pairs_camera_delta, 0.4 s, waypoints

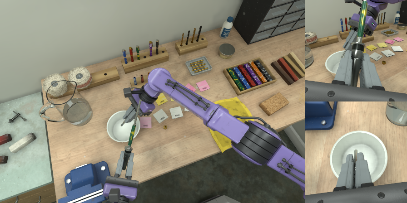R -96 65 770, -58 65 50, -52 -76 39, 7. L -84 179 641, 11 -81 57, 97 22 12, 19. Camera 818, -2 -45 -89

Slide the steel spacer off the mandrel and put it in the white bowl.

R: position x=-7 y=+28 z=+45 rotation rx=+0.1 ry=-0.1 rz=+0.1 grip=-7 | L: position x=+0 y=+0 z=+0 rotation rx=+0.2 ry=+0.0 rz=+0.0 grip=-19
